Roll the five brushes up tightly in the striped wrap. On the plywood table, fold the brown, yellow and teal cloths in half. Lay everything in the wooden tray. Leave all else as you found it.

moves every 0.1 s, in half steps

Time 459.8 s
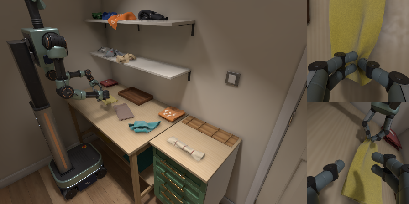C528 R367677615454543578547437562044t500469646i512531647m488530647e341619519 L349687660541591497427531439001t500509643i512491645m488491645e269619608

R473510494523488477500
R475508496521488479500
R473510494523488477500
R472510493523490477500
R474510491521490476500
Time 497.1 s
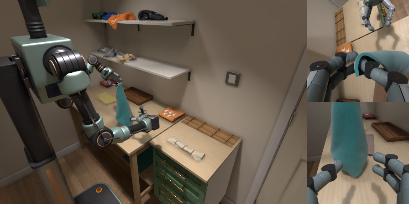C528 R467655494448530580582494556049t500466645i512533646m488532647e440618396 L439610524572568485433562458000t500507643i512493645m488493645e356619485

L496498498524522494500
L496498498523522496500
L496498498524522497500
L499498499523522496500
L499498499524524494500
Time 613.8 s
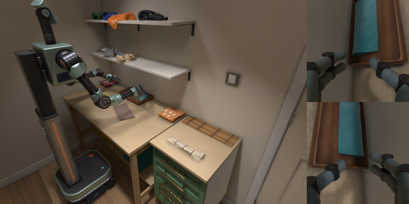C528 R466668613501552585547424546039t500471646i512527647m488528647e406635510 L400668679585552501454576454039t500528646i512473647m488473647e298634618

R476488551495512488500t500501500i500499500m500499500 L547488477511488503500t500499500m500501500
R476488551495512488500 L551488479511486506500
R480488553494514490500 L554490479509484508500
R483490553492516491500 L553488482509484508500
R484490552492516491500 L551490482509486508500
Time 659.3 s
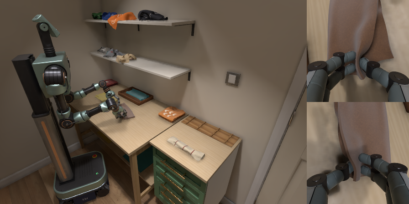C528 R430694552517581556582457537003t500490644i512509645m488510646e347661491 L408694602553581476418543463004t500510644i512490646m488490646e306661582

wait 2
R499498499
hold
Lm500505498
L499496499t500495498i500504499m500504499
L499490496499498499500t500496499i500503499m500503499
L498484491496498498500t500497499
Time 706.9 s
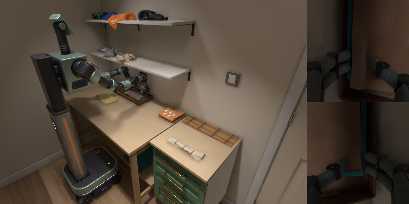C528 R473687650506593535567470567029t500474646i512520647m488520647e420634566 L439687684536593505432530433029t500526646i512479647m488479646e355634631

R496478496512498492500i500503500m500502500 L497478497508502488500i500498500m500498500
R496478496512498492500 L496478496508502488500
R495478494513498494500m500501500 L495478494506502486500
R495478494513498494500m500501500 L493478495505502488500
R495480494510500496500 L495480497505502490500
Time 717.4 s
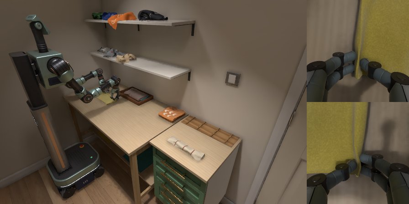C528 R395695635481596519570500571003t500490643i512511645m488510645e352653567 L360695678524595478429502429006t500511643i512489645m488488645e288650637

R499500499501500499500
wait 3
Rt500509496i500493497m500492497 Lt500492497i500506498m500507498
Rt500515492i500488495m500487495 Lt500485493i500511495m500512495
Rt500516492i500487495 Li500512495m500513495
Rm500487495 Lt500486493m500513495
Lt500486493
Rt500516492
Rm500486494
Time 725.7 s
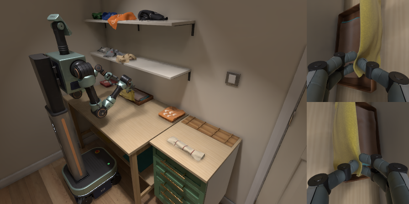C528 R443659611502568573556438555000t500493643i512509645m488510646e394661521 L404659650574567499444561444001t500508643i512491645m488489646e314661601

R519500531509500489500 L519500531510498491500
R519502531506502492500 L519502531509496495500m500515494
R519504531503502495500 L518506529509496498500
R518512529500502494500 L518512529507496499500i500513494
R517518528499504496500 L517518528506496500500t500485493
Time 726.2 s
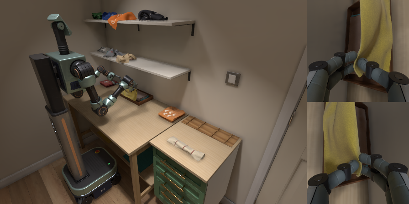C528 R449661620508564576552432552000t500493643i512509645m488510646e393660527 L410661659577564507448568448001t500508643i512491645m488489646e316660604

R514520525 L516520524503496503500
R513524523497502500500 L514522522501496507500
R513526521491504502500 L514526519498496510500t500485492i500514494
R513526518487506504500 L513528518497494511500m500516493
R516526518487506504500 L516528518496494514500
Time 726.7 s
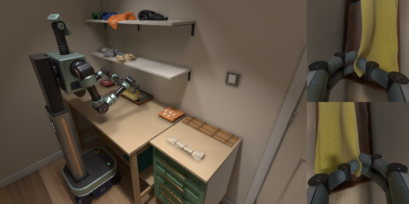C528 R453668626510569572554436554000t500493643i512509645m488510646e394658534 L414668666572569509446564446001t500508643i512491646m488489646e321659607

R517524519487506504500 L519524518498496513500
R520522522489504502500 L521520521497496511500t500484492
R523520523489504502500 L521518521498494510500
R523518523489506502500 L523518523499494511500
R523516523490506501500 L524518521499496511500
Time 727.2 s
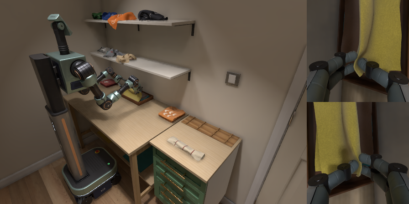C528 R459675633510577563559444558000t500493643i512509645m488510646e399655543 L420675672563577511441556441001t500508643i512492646m488489646e330655612

R521516524489504502500 L524516521498496513500
R521518524487504504500 L523518523496494514500
R523518523484504503500 L523518523495494515500
R523518523481506506500 L524518521495496518500
R523518523480506507500 L524518521493496519500
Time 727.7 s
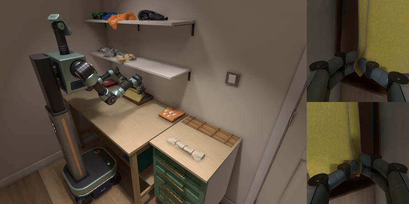C528 R466680639510585551563455563000t500493643i512509645m488510646e407648552 L427681678551585510437545437001t500509644i512492645m488490646e340649619

R524518524480504507500 L524516524493496519500
R525516526480502507500 L525514526492496521500
R523512523481502509500 L523514523492498521500
R517508517485502508500 L517510517493498517500
R509504508490502504500 L508504509495498510500
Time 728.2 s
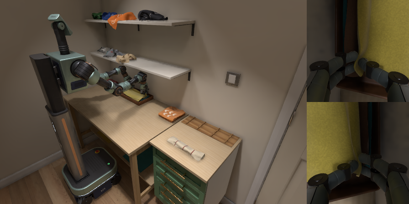C528 R472686645504594535568472568000t500493643i512509645m488510646e419635563 L433686684534594504432528432001t500509644i512492645m488490646e352635630

R503498503 L503498503
hold
R497498497500500500500 Li500513494
hold
R499498499
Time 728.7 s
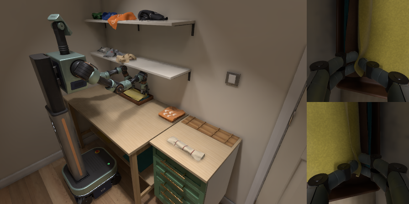C528 R473686646503595533568474568000t500493643i512509645m488510646e420633564 L434686685533594503432526432000t500509644i512492645m488490646e353633632

hold
hold
R499496499
R500498500 L500498500
R503498503 L503498503
R505500503501500499500 L505498506501500499500
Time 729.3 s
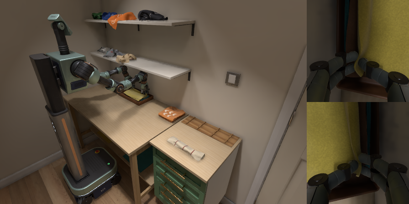C528 R473686646503594533568474568000t500493643i512509645m488510646e421632565 L434686685533594503432526432000t500509644i512492645m488490646e353633632

R507502505 L507500507
R505504503501500499500 L505502506501500499500
R503504503 L503506503501500499500
R501506501 L501508501
R500506500 L500506500
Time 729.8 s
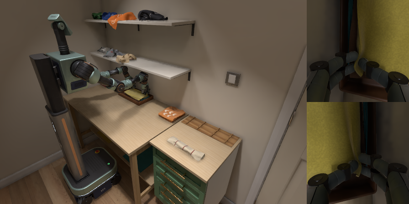C528 R475687648504594534568473568000t500493643i512509645m488510646e422630566 L436688687534594504432527432000t500509644i512492645m488490646e354631634

R499506499 L499504499
L499502499
hold
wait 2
R500498500501500499500
Rt500511494i500490496m500489495 L500498500501500499500t500488494i500509496m500511495
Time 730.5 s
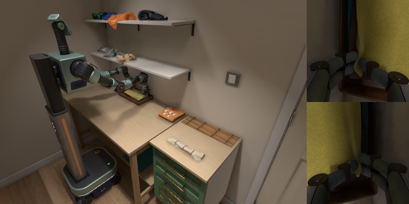C528 R475688648504594534568472568000t500493643i512509645m488510646e422630566 L436688687534594504432527432000t500509644i512492645m488490646e354631634

R500496500501500499500t500501500i500498500m500497499 L501496501t500498499i500501499m500503499
R500496500503500497500t500494502i500504501m500503501 L501496501503500497500t500504501i500495501m500497500
R500496500t500491502i500506501m500506501 L500496500t500508502i500492501m500494501
R500494500503500497500t500491502i500507501m500506501 L499496499503500497500t500508502i500492501m500494501
R500492500504500496500t500491501m500505500 L499494499504500496500t500509502i500494501m500494501
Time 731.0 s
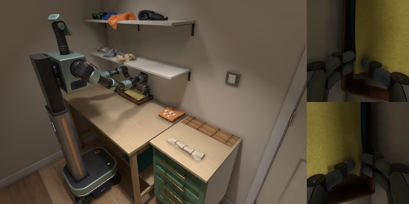C528 R475688649506593536567470567012t500485645i512514647m488514647e422631565 L436688688536593506433530432012t500515645i512486646m488486647e354632633

R497492497t500492501i500504500m500503500 L497492497504500496500t500508501m500497500
R497492497503500497500t500492500i500503500m500503500 L497490497504500496500t500508501i500497500m500496500
R497490497504500496500t500493500i500503500m500503500 L497490497503502495500t500507500
R497488497506500495500t500493500i500504500m500505500 L496490496503502495500t500507500i500496500m500496500
R497484497509500495500t500497500 L495484497505500493500
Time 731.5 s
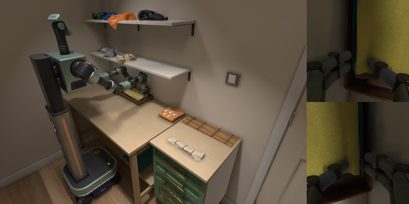C528 R475686648509591539566465566027t500475646i512519647m488519647e419635563 L436686688540591509434536434027t500525646i512481647m488480647e352635631

R497482497509498495500t500501500i500503500 L496482496505500490500t500501500i500497500m500497500
R496480496509498495500m500502500 L496478496505502490500t500497500
R495476494512498495500i500502500 L493478495503502489500i500498500
R495478494512498495500 L493478495505502488500
R496480493512498495500 L493480495505502488500
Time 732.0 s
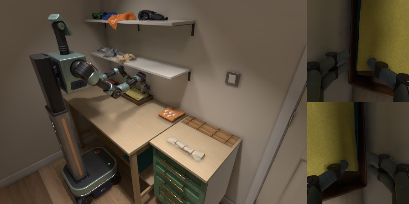C528 R475680648513587548563455563030t500476646i512523647m488522647e415640559 L435681687548587513437545437030t500524646i512477647m488478647e347641627

R496482496509498498500 L496482496503502492500
R496488496504498499500 L497488497502502496500
hold
hold
hold
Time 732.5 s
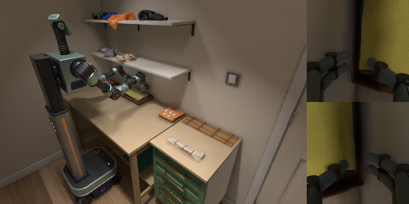C528 R474678647513584552562452562030t500476646i512523647m488523647e414642558 L435678687552584513438548438030t500524646i512477647m488478647e346642626

R493498493503500500500m500501500 L491496492500500497500t500501500m500499500
R485496484506498500500t500499500i500502500m500502500 L484494485500502494500t500502500i500498500m500498500
R471496470507496502500 L472496471499504493500
R460494461508496500500t500498500i500502500m500502500 L460494461498504491500t500502500i500498500m500498500
R457494458508496503500 L456494456496504493500
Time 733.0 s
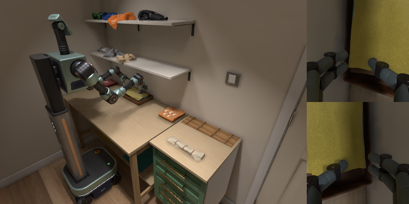C528 R469677642512582556561449561033t500475646i512525647m488524647e409648552 L430678681557582512439551439033t500526646i512475647m488476647e340648621

R456494456507496505500t500498500i500502500m500502500 L456494456496504493500t500502500i500498500m500498500
R459496457505494506500i500501500 L457496458495506494500
R459496457504494507500t500498500i500501500 L458496459493506495500
R460494455505494509500t500499500i500501500 L457494458492506497500
R461494457504496510500 L458494459490506498500
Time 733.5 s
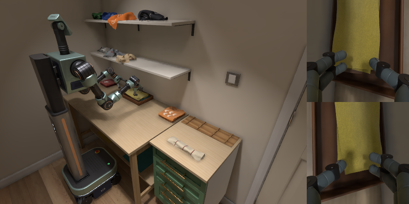C528 R456676629503579562561450561037t500472646i512526647m488526647e401655541 L417676668561579503439550439037t500528646i512474647m488474647e329655613

R471496467501496507500 L468494470492504500500
R483496481501496504500 L481496482494502500500
R492498491500498503500 L493498493
hold
hold
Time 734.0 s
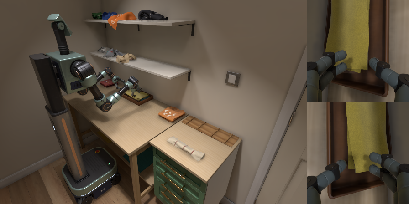C528 R453676625500579562562451562037t500472646i512527647m488526647e399657537 L414676665562579500438548438037t500528646i512473647m488474647e325657612

hold
L497498497
B495496500
B486488500
B476480501
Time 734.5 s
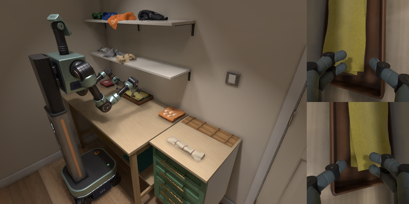C528 R452676622500579561562452562037t500472646i512527647m488526647e399657534 L413677661562579499438548438037t500528646i512473647m488474647e324657609

B467472501
B460466501
B456463501
B453460501
B452459501
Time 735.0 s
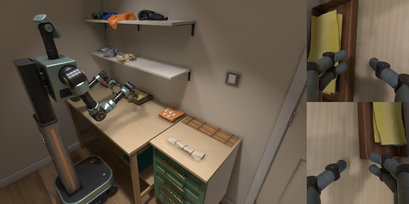C528 R450676591500579562561452562037t500472646i512527647m488526647e396657506 L410676630562579500438548438037t500528646i512473647m488474647e322657580

B453460501
B458464500
B462467500
B470475501
B479483501
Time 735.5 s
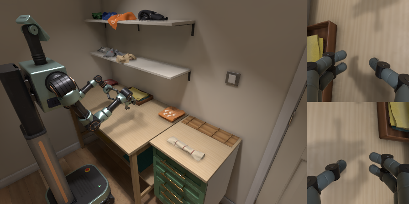C528 R447676563499578562561451562037t500472646i512527647m488526647e395657477 L408675603562579501438549438037t500528646i512473647m488474647e319657551

B488490500
B497496500
B500495500
B501488500
B500480499
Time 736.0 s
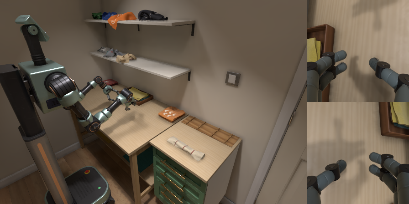C528 R449676561500579561561452563037t500472646i512527647m488526647e396657472 L409676600562579500439548438037t500528646i512473647m488474647e321657546

B500474499
B499467499
B499461500
B500456500
B501451499
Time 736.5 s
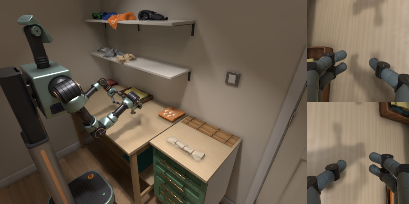C528 R464676545500579562561451562037t500472646i512527647m488526647e409657458 L424676584562579500438548438037t500528646i512473647m488474647e334657533

B500445499
B500442499
B500438498
B500434498
B500431499
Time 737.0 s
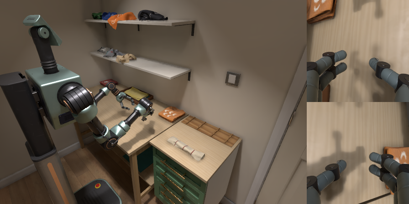C528 R488676520500579562562451562037t500472646i512527647m488526647e432657435 L449676560562579500438548438037t500528646i512473647m488474647e358657509

B500430499
B500428499
B500427498
B500429498
B499427499
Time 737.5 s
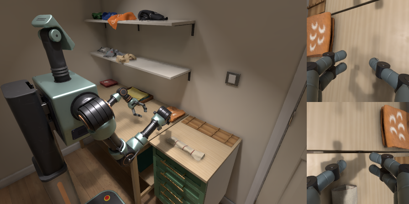C528 R514676495500579562562451562037t500472646i512527647m488526647e460657406 L475676534562579499438548439037t500528646i512473647m488474647e386657482

B499430499
B500432498
B500434498
B500436499
B500442499
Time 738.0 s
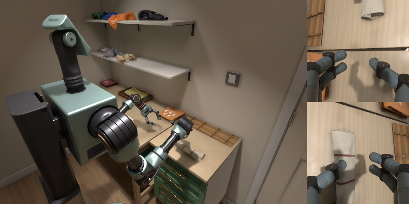C528 R540676467500579562562452561037t500472646i512527647m488526647e485657379 L501676507562579499437548439037t500528646i512473647m488474647e412657455

B500447499
B500451499
B500456499
B500461499
B500468500
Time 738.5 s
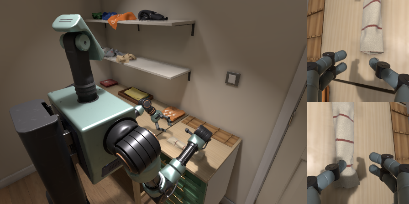C528 R560676447501579562563451561037t500472646i512527647m488526647e503657361 L521676487561579499437548439037t500528646i512473647m488474647e430657437

B500475500
B500481500
B500488500
B500495500
hold
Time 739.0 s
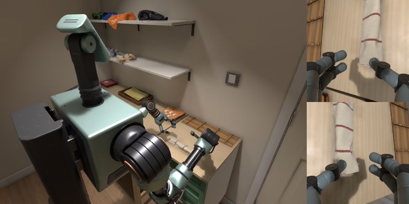C528 R565676441501579562563451561037t500472646i512527647m488526647e510657354 L526676482561579499437548439037t500528646i512473647m488474647e436657430

hold
R496498504499500501500t500499500i500501500m500502500 L500498497499500501500t500501500i500499500m500498500
R496498504497500505500t500497500i500503500m500504500 L507498493496500504500t500503500i500497500m500497500
R494498508494498511500t500496500i500504500 L513498488491500508500t500504500i500496500m500496500
R492500515489498515500 L518500487485500510500i500497500
